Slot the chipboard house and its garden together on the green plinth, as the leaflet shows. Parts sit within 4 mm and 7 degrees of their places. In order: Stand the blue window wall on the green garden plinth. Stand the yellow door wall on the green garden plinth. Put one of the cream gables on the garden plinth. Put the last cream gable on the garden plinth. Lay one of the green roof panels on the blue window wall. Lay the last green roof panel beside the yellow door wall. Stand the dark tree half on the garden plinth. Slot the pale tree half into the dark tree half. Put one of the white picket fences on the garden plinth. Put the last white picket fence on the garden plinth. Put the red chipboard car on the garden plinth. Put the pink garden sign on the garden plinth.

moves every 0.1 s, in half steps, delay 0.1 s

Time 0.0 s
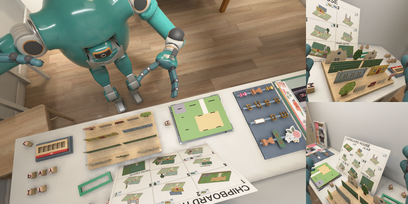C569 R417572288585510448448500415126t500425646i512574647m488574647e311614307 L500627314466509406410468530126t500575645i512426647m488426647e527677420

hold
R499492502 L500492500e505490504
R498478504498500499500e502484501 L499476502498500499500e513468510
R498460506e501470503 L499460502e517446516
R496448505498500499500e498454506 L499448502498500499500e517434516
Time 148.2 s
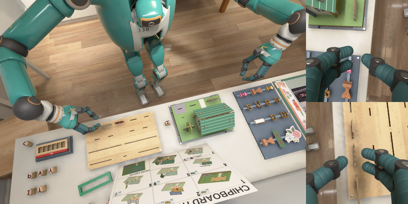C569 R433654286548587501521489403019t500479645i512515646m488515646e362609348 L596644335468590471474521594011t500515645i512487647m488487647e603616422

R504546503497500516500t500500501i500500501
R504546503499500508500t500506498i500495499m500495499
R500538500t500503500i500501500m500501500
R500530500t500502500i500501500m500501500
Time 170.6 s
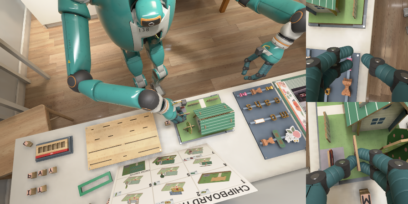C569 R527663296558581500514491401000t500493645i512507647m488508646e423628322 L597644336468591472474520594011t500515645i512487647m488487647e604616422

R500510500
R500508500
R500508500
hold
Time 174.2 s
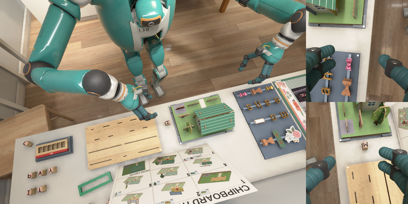C569 R493635298557582500513490401063t500459646i512540647m488540647e393614323 L597644336468591472474521594063t500541646i512460647m488460647e604616422

done
